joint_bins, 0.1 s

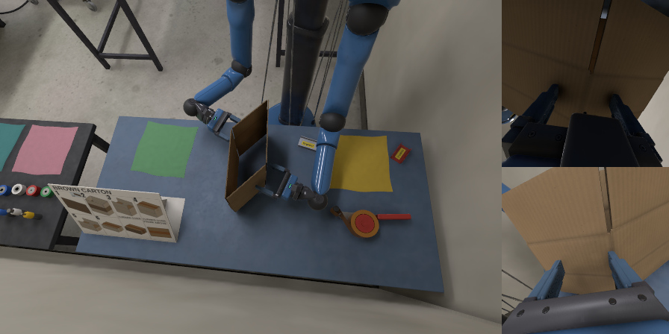R joints 16 -1 106 82 -103 108, 433 -90 159, 8 98 -18, 99 -9 -8, 78. L joints 10 25 61 90 -103 87, 563 84 148, -4 -100 2, 100 -4 -2, 94. Torso joints 653. Base. Camera 833 208 1067, -29 -19 -94, -41 91 -6

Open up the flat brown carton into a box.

129 128 127 128 127 127 213 128 128 127 128 128 127 255 128 128 128 128
